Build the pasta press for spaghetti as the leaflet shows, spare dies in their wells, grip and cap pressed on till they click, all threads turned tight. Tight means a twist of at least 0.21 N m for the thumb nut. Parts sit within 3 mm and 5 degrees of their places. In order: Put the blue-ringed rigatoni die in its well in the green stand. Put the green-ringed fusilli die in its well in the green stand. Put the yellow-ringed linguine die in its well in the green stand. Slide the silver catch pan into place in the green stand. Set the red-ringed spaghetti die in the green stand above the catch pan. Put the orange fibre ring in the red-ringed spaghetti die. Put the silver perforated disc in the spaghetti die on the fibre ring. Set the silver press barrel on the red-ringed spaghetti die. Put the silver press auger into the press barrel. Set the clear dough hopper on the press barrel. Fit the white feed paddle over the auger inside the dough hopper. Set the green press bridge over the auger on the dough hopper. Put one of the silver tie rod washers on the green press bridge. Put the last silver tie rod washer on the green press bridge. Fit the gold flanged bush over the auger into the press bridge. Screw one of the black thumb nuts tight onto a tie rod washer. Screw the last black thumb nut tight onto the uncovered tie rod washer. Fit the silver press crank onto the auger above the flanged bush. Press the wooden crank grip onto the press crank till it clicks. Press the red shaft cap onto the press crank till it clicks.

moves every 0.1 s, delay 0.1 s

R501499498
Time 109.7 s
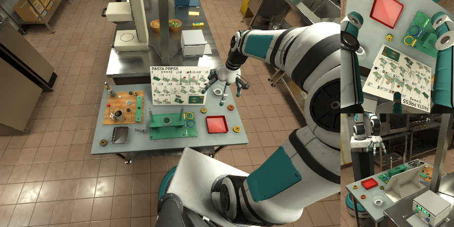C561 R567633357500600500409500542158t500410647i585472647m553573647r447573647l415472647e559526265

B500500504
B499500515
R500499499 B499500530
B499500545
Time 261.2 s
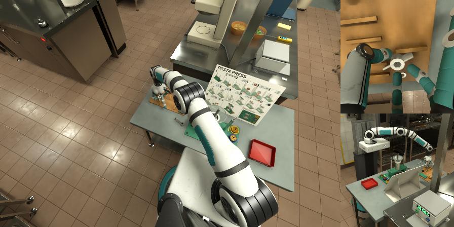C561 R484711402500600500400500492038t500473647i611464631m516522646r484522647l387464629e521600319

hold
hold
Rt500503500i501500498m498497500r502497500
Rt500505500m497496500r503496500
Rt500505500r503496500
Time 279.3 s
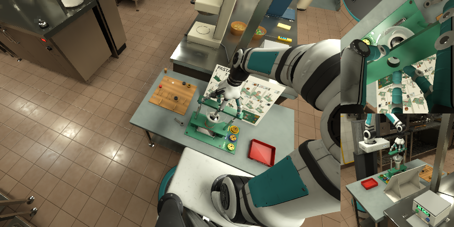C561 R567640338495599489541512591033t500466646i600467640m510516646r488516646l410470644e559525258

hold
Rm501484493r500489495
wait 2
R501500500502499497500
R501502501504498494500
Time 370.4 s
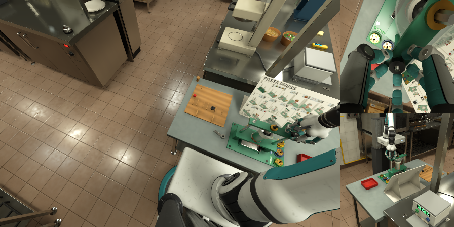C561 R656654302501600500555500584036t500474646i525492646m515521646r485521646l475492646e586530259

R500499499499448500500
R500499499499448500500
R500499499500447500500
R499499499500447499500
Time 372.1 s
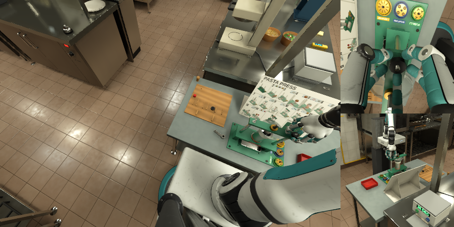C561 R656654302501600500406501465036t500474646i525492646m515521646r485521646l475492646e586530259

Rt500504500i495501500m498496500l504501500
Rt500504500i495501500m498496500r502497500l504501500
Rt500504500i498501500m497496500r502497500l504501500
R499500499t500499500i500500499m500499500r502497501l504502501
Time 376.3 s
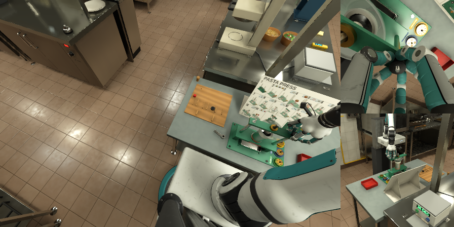C561 R656654302501600500571499429028t500479646i516486645m519511646r495522646l477501646e586530259

Rt500493500i509502500m501509500r492503500l496494500
Ri510504501m501510500r493501501l498494501
Rt500498501i505503501m498506501r495499501l500494501
R499493500i502503501
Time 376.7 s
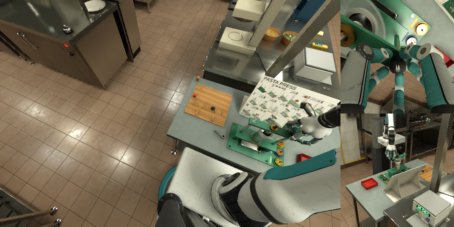C561 R656654302501600500571499429040t500472646i525489646m519521646r486524646l474495646e586530259

R499482501501499500500m497501500r498499500l500497500
R498476505501494500500r499499500
R495477511500488500500
R493483516499484500500
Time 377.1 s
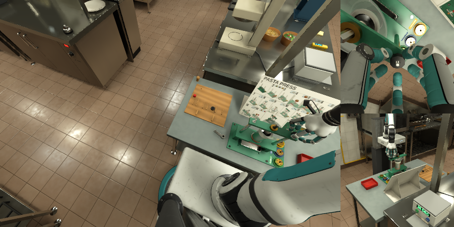C561 R655647304502600501575499434039t500472647i526491647m516523646r484522647l474492646e582528257

R492490518499482500500
R492496519500482500500
R492499518500482500500
R491501518500481501500
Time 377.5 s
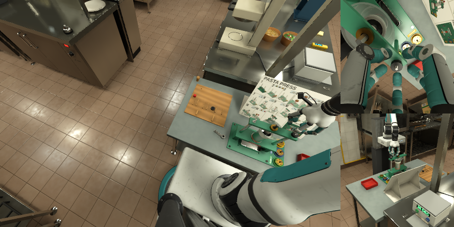C561 R652644312502600500589498455039t500472647i526491647m516523646r484522647l474492646e581529259

R491502518500481501500
R491503517500482500500
R490504516500482500500
R490504516500481500500
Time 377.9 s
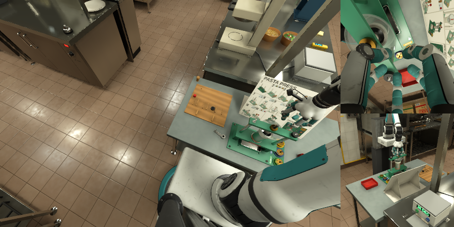C561 R649645319501600500598499478039t500472647i526491647m516523646r484522647l474492646e582530262

R490505516501481500500
R489506516501482500500
R489506516500482500500
R489506515500481500500
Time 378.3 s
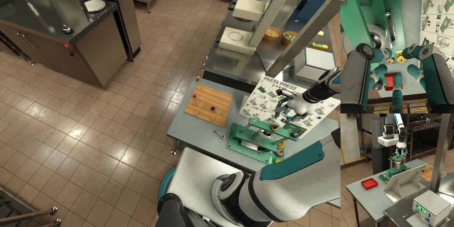C561 R644647327501600500600499506039t500472647i526491647m516523646r484522647l474492646e582531265

R489507515500481500500
R488508514500482500500
R488508514500482500500
R488508514500482501500
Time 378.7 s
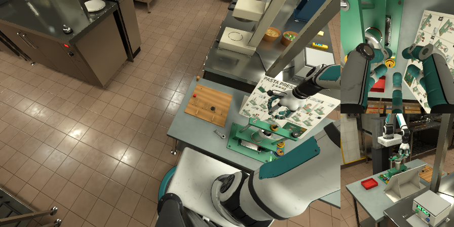C561 R639651334501600500593499537039t500472647i526491647m516523646r484522647l474492646e582533270

R488508514500481501500
R488509514500481500500
R488509514501482500500
R487509513501482500500
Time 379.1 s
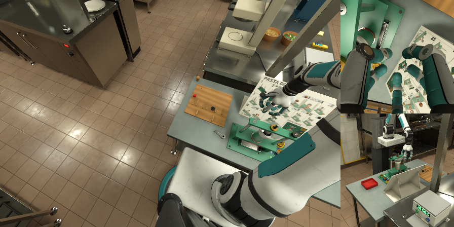C561 R635654340501600499581500558039t500472647i526491647m516523646r484522647l474492646e583534274

R487509513500481500500
R487510513500481500500
R487511513500482500500
R486510512500482500500
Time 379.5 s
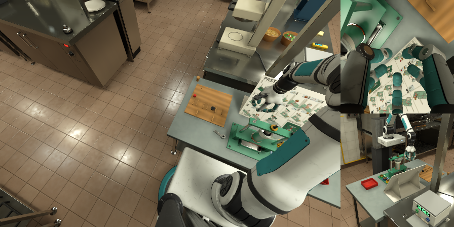C561 R629660347501600500559500581039t500472647i526491647m516523646r484522647l474492646e582537279

R486510511500482500500
R486510512500481500500
R486512511500481501500
R485512511500482501500
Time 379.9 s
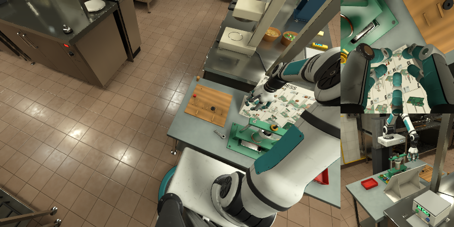C561 R623664353501600499535500594039t500472647i526491647m516523646r484522647l474492646e582539284

R485512511501482500500
R484512511501481500500
R484512510500481500500
R484512510500482500500
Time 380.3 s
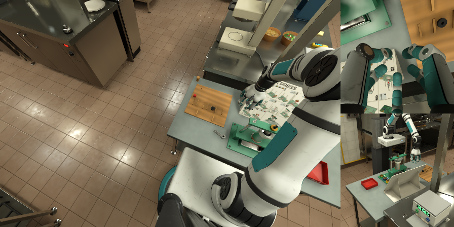C561 R616670358501600500507500600039t500472647i526491647m516523646r484522647l474492646e580542289

R485512510500482500500
R484513509500482501500
R484514508500481501500
R483514509501481500500
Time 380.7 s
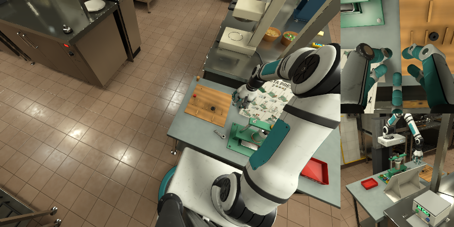C561 R610675362500600499484501599039t500472647i526491647m516523646r484522647l474492646e579544293

R483514509501482500500
R483514508500482500500
R483515508500482500500
R483515508501481500500
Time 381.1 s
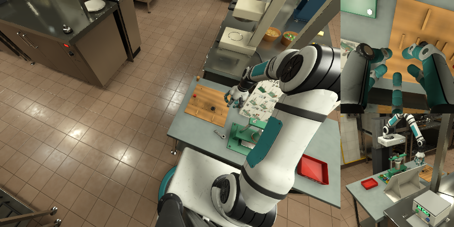C561 R602683367501600499454501589039t500472647i526491647m516523646r484522647l474492646e577549299

R482516507501481501500
R482516507500482501500
R482518507500482500500
R481519507500481500500
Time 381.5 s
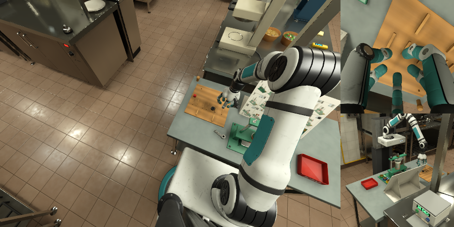C561 R594690371500600500431500573039t500472647i526491647m516523646r484522647l474492646e574554304

R481521506500481500500
R482522506501483500500
R484522505501485500500
R488521503500488500500
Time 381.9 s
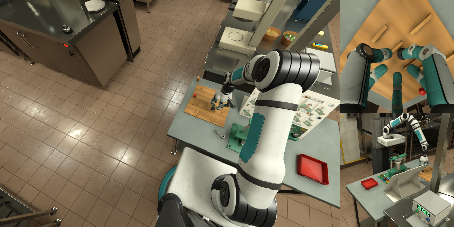C561 R587698374500600500416501554039t500472647i526491647m516523646r484522647l474492646e572559309

R492520502500492501500
R496514500501496501500
R499505499501499500500
hold
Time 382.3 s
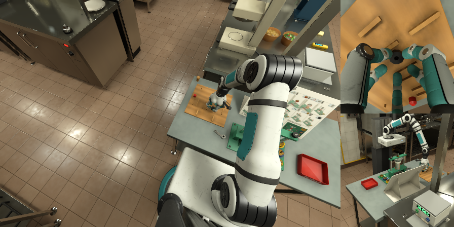C561 R583707375500600500410500543039t500472647i526491647m516523646r484522647l474492646e571564313

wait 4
R501499499
hold
hold
Rt500498500i501500500m501501500r499501500l499500500
Rt500496499
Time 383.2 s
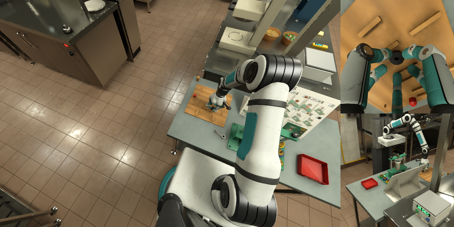C561 R583707375500600500410500543039t500472647i526491647m516523646r484522647l474492646e571564313

hold
Rt500495499
Rt500494500
Rt500493500
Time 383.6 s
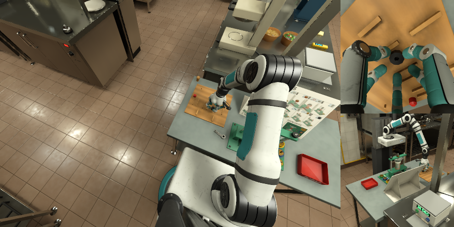C561 R583707375500600500410500543044t500467646i527491647m517523646r483523647l473492646e571564313

Rt500492501
Rt500493500
hold
Rt500498500
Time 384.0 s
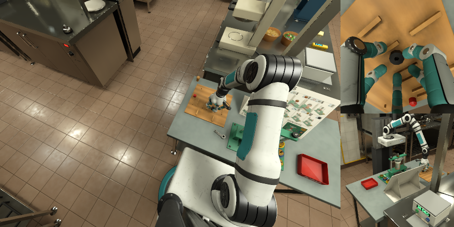C561 R583707375500600500410500543050t500458646i527491647m517523646r483523647l473492646e571564313

hold
hold
R502505498
R502511498
R502513498
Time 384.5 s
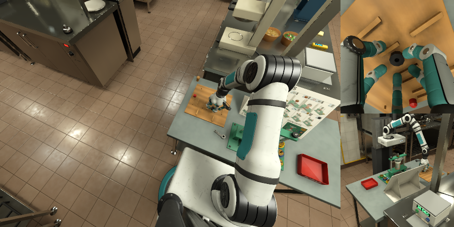C561 R583709375500600500410500543051t500457646i527491647m517523646r483523647l473492646e571565313

R501509499
R501504499
hold
hold
